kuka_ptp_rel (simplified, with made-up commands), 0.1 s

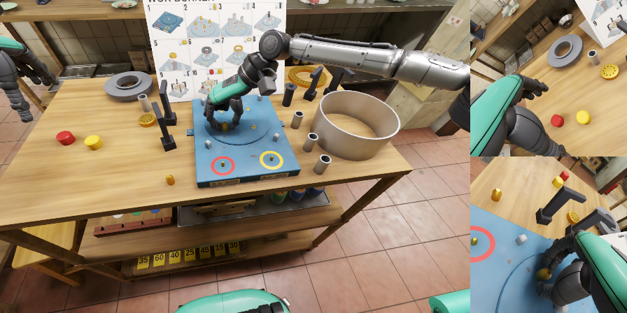R joints 99 40 -96 88 111 -53 -37, 544 -64 57, -2 -1 -100, 24 97 -1, 24, tips 15 27 125, 24 66 125, 6 67 125, -10 40 66, -21 39 60. L joints 102 72 -80 111 72 -73 41, 542 298 179, 0 0 -100, -100 -2 0, 96, tips 15 12 123, 21 -106 124, 4 -106 125, -13 -107 122, -28 -104 102. Torso joints 218. Base. Head -10 42. Camera 148 -15 421, 61 -12 -78, -17 -99 3

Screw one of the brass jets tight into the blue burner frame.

R: PTP_REL {A1 -1.32, A2 -4.16, A3 2.24, A4 -7.05, A5 2.64, A6 -8.57, A7 -12.56}
R: GRIP(24.8)
L: PTP_REL {A1 0.02, A2 -0.02, A3 0.00, A4 0.04, A5 -0.02, A6 -0.04, A7 0.05}
